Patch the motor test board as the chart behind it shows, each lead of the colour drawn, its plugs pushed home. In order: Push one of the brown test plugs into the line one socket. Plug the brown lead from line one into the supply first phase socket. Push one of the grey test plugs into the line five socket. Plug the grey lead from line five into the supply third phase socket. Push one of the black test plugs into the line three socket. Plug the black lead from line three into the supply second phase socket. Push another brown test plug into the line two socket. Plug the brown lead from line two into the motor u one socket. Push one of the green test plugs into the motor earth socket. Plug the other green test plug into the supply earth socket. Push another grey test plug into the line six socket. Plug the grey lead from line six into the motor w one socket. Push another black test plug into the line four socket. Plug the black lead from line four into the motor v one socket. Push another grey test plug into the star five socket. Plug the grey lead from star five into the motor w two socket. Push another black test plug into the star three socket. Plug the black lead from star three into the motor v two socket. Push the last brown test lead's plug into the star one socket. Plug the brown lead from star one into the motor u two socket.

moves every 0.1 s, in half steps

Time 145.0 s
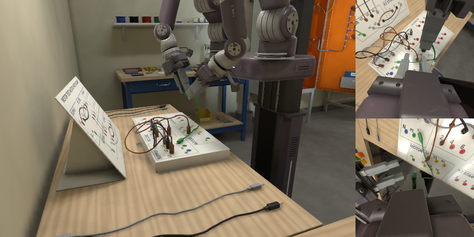C518 R503546466535590474432544559012e505432506 L506545453446573541564503577030e532436425

R535524481523494514500 L505506415458482458500e544432560
R547532474527494521500 L505504412460472454500
R555538467527494526500 L512502413463464455500
R555546464522496529500 L518502414468458456500
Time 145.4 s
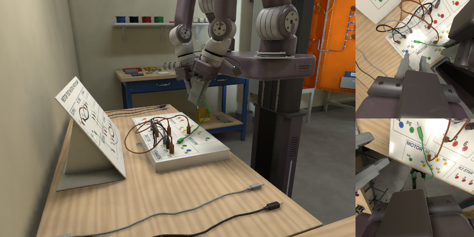C518 R512553460520598494424520562012e515434494 L508547435468594510548507588030e539425435

R550552467518500529500 L520500418473450460500
R541558471511504526500 L520498422478444464500
R531562479505506520500 L517496429484442470500
R520558488501506513500 L515496437494438475500
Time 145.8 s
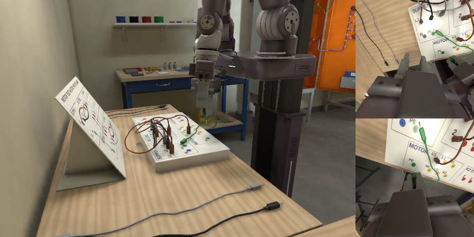C518 R520566454503600501423501564012e526443481 L512547418492599490512511599030e535423435

R511548495500504507500 L512496443505436485500
R506534499 L509498453512442493500
R503520501 L505498457515452498500
R502510503 L504498465512466500500
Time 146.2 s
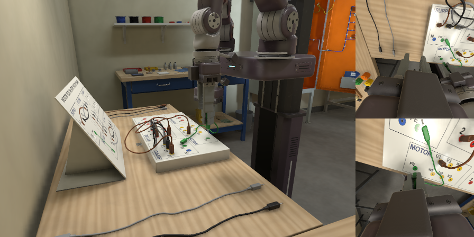C518 R521573453501600501424500565012e527450477 L513547408500600498474502596030e535425427

L502498473507480500500
L501500486503492501500
hold
hold
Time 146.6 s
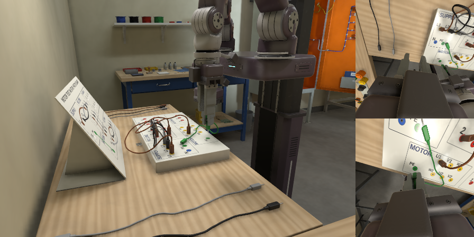C518 R521573454501600501424500565012e527450477 L513547404500600500468500595030e536426423

hold
hold
R499510503
R500522504
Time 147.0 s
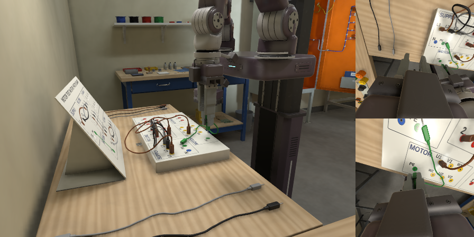C518 R521575454501600501424500565012e527451477 L514547404500600500468500595030e536426423

R500528504
R499524503
R498518501
R500514500
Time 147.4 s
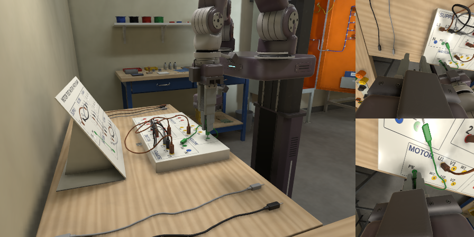C518 R521579454501600501424500565012e526455475 L513547404500600500468500595030e536426423

R500512500
R499510503 L501498502
hold
hold
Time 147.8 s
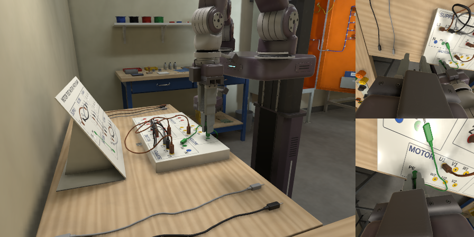C518 R521581454501600501424500565012e526457474 L514547404500600500468500595030e536426423

R499500503501500502500
hold
hold
R499510503
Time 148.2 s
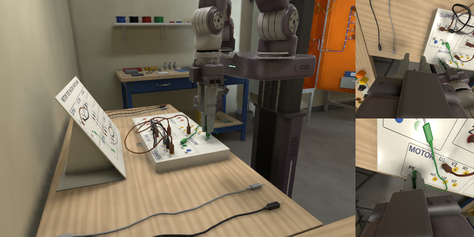C518 R521581454501600502424500565012e526457474 L514547404500600500468500595030e536426423

R501516502
R501520502
R501524502
R501522502
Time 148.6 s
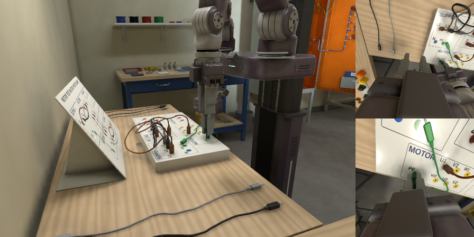C518 R521583454501600502424499565012e526459473 L514547405500600500468500595030e536426423

R501520502
R501522502
hold
hold
R501510502
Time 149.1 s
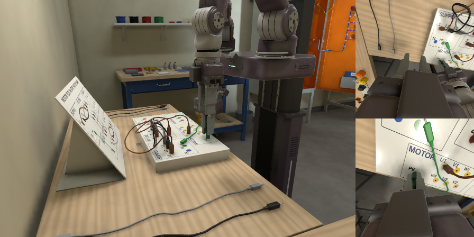C518 R521583454500600502424499565012e526459473 L514547405500600500468500595030e536426423

R501500502
R501498502
hold
hold
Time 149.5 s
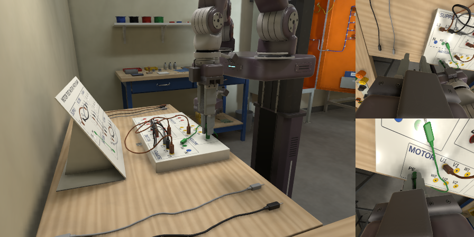C518 R521583454501600502424499565012e526459473 L514547404500600500468500595030e536426423

R501498502498500501512
hold
R502496503
R502486503
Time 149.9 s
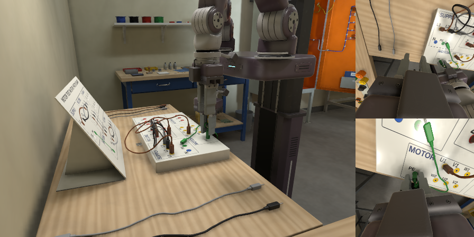C518 R521582454500600501424499565024e526458473 L514547404500600500468500595030e536426423

R501474502 L502498503500500500494
R501452502 L500498507500506500500
R500432507 L498500513500516500500
R489422521500502500500 L495500522500534500500
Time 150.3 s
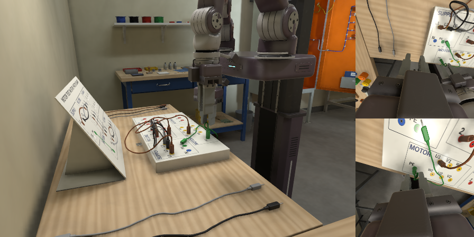C518 R521571454500600501424500565024e527450477 L513547406500600500476500597024e536426424

R479426539 L490500530498548501500
R464442564502504499500 L488500538498562501500
R450460587502508499500 L486500542500570500500
R440474602500512500500 L484502543500572500500
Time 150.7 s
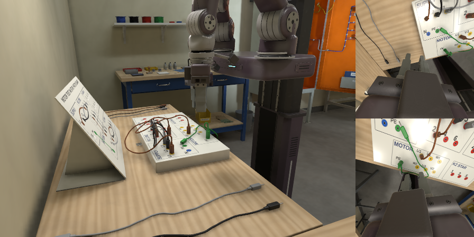C518 R514561465501600501426500568024e522437488 L511548412500600500516500599024e533426428

R437478608500514500500 L484502543500572500500
R435480612501516502500 L487502543500574500500
R435480612501520502500 L487500543500574500500
R435480612503524501500 L487500543500574500500
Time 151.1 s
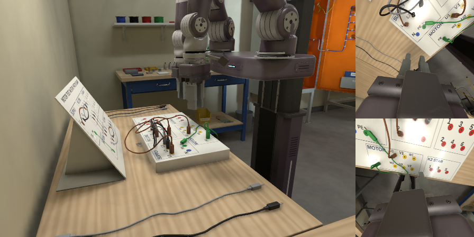C518 R498556490501600500437501577024e511431502 L507548422501600499570500572024e530426433

R435480612503526501500 L487502543501574502500
R434480615501526502500 L485502544501574502500
R434482615501528502500 L487502543500574500500
R436482614503528501500 L487506543500574500500
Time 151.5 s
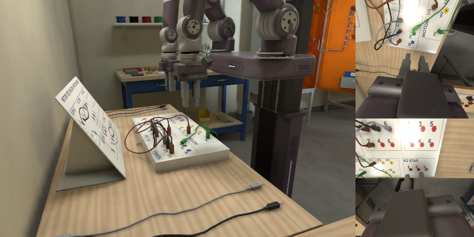C518 R484552513501600499453501588024e501427520 L503549431500600499597500525024e527426439

R436480614503526501500 L486514542500572500500
R436480614503522501500 L486530542500568500500
R437482611504520502500 L487548541500566500500
R445486599504514502500 L489562535501558502500
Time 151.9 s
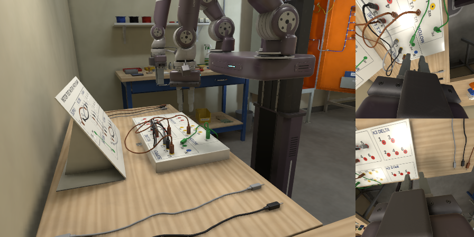C518 R471548535501600499467501594024e497425537 L500557440500600499597499475024e521432444

R454490582 L490564530501548502500
R467494558 L496550521501532502500
R480496536 L498530513501520502500
R494496518501498502500 L502514503
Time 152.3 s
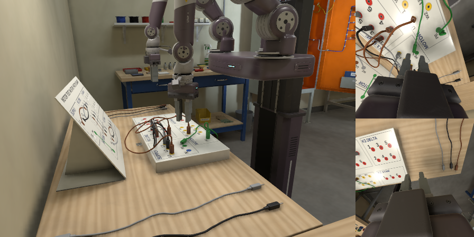C518 R464547546501600500468501595024e495426546 L498567444500600499589500454024e513441446

R500498504 L503504501500502500500
hold
hold
hold
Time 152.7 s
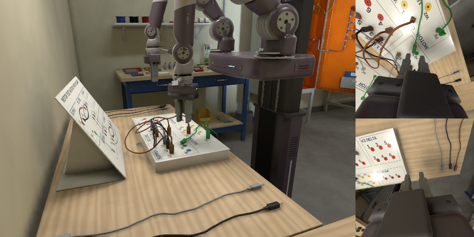C518 R464547546500600500467500594024e495426546 L498567444500600499589500454024e512441447

R503498501
hold
R503498498 L503500498
L502500496
hold
L502498499
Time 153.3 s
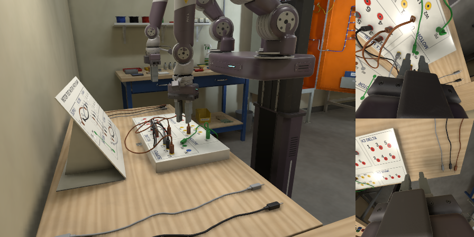C518 R464547546500600500467500594024e495426546 L498567443500600499589500455024e512441446

hold
L502500499500500500506
L501508497
L498520492
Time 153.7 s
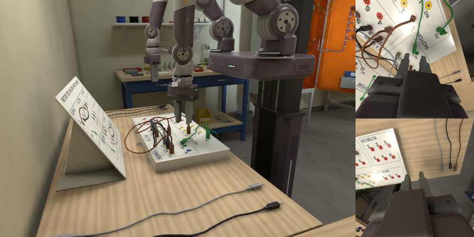C518 R464547546500600500467500594024e495426546 L498568443500600499589500454030e512442446

L493540485499496503500
L490554480499494503500
L491556482
L493552485500498500500
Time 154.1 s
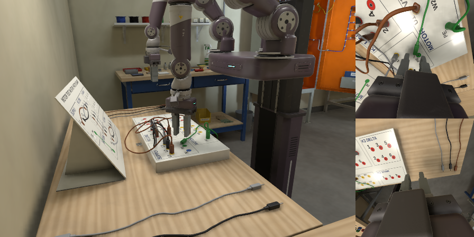C518 R464547546500600500467500594024e495426546 L496580440500600500590500457030e507452442

Re498500501 L498544492e493546492
Re498500501 L501534497e502536499
L502520499
L502512499
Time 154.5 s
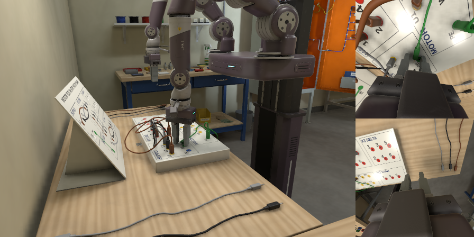C518 R464547546500600500467500594024e495426546 L495586439500600500590500457030e506460441

L500506500
hold
hold
L503498501500500500470
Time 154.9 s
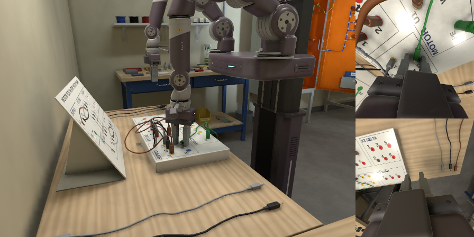C518 R464547546500600500467500594024e495426546 L495587439499600499590500457030e506461442

hold
hold
hold
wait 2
R509494488499498498516e501500502 L502488499498498501500e520492506
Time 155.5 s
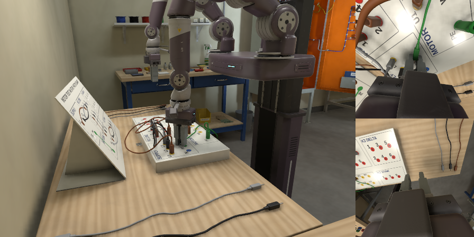C518 R464547546500600500467500594024e495426546 L495587439500600499590500457012e506461442

R516490472495494496500 L502474499495496503500
R529484447489488493500 L502456499495490510500
R539480422484484489500 L501444497497480518500
R550474402477478486500 L500440504508470528500
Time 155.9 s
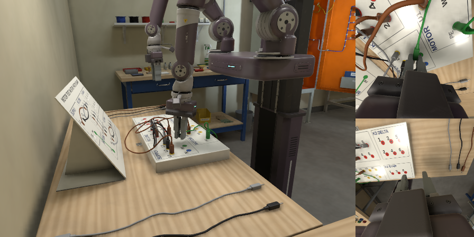C518 R469544536506600493461509591040e497424542 L494579439492600496593506465012e517454445

R558470387475476482500 L500440512516462535500
R556468381472474482500 L501438521528456534500
R556468381472474482500 L504438530542452531500
R558466383471474480500 L509438541552452524500
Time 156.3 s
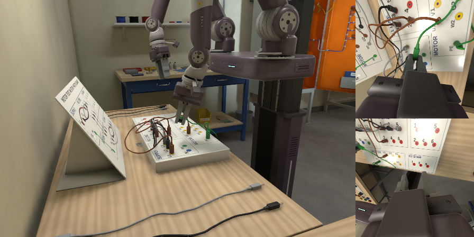C518 R480539515519596480449527582040e502422533 L494567442471595505595530493012e523443441

R560466384471474480500 L512438547556452520500
R560468386471474483500 L515440547559454516500
R557472393473476483500 L515448547562456514500
R545486405477482486500 L515460552565460507500
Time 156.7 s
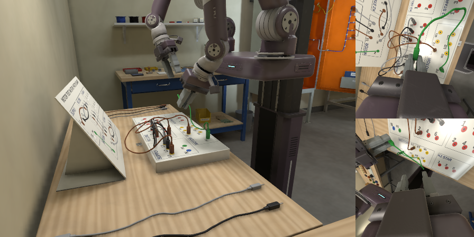C518 R493532489537587468439549562040e504423524 L497553452450581530583535544012e527437435

R534504418484488489500 L518474557565464503500
R524518439489492493500 L519484554561468500500
R513526457 L517490548554474500500
R506522475 L516494537539482499500
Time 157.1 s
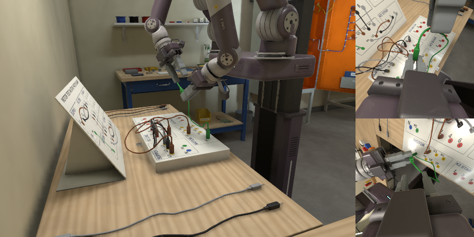C518 R498535476544582464438557554040e502428516 L499550462441566547570513570012e524445429

R503514486 L510496524525490499500
R503506493 L506498513513496499500
hold
L502500503
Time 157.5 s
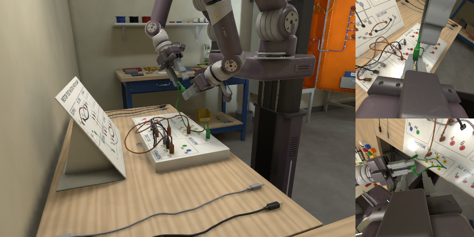C518 R498538473544582463438557554040e501430514 L501549466438557553565500576012e522449426

hold
hold
R502504496
R505510490
R507518481
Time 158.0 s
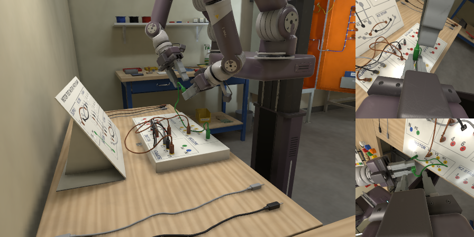C518 R499539472544582463438557554040e501431513 L501549466438558553565500576012e522449427

R509524476
R510526478
R511522484
R508516490
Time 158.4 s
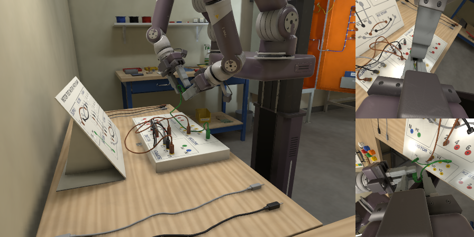C518 R500544467544582464438557554040e499435508 L501549466438558553565500576012e522449427

R506508494
R503504498
hold
hold
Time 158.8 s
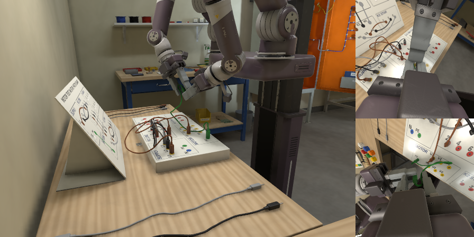C518 R501545466544582463438557554040e499436507 L501549466438558553565500576012e522449427

R503498501499500498460
hold
hold
hold
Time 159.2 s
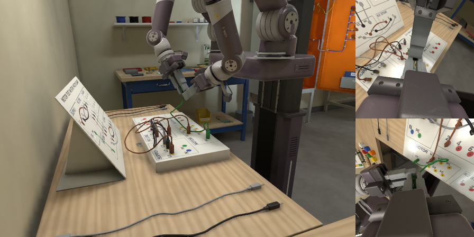C518 R501545466545582463439558554013e499436507 L501549466438558553565500576012e523449427

hold
L499500503500500500500
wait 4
L499500503500500500518
hold
